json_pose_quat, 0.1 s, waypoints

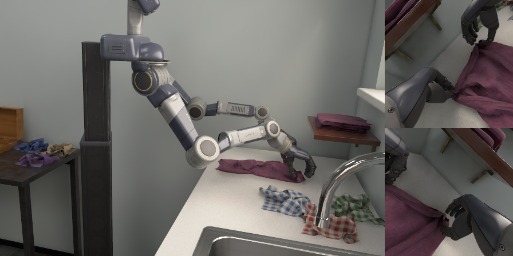R 677 -215 946, 21 -2 -98, 97 -11 21, 33, tips 16 22 125, 21 70 125, 4 70 125, -12 70 122, -28 70 109. L 706 -33 938, 11 -9 -99, -76 63 -14, 0, tips 14 -39 126, 22 -52 126, 5 -53 126, -13 -47 122, -28 -49 110. Base. Camera 12 -1367 1442, 18 95 -25, 98 -18 5
{"right": {"position": [0.677, -0.215, 0.946], "rotation": [0.079, 0.740, 0.664, 0.073], "gripper": 0.033, "thumb": [0.016, 0.022, 0.125], "index": [0.021, 0.070, 0.125], "middle": [0.004, 0.070, 0.125], "ring": [-0.012, 0.070, 0.122], "little": [-0.028, 0.070, 0.109]}, "left": {"position": [0.706, -0.033, 0.938], "rotation": [0.029, -0.426, 0.902, -0.064], "gripper": 0.000, "thumb": [0.014, -0.039, 0.126], "index": [0.022, -0.052, 0.126], "middle": [0.005, -0.053, 0.126], "ring": [-0.013, -0.047, 0.122], "little": [-0.028, -0.049, 0.110]}, "base": [0.000, 0.000, 0.000]}

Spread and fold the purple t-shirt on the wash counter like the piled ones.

{"right": {"rotation": [0.080, 0.737, 0.667, 0.074], "gripper": 0.025, "thumb": [0.015, 0.026, 0.125], "index": [0.021, 0.065, 0.125], "middle": [0.004, 0.065, 0.125], "ring": [-0.012, 0.064, 0.122], "little": [-0.028, 0.065, 0.109]}, "left": {"position": [0.706, -0.032, 0.938], "rotation": [0.030, -0.423, 0.903, -0.070], "thumb": [0.021, -0.084, 0.101], "index": [0.018, -0.027, 0.113], "middle": [0.005, -0.039, 0.119], "ring": [-0.013, -0.048, 0.122], "little": [-0.028, -0.050, 0.109]}}
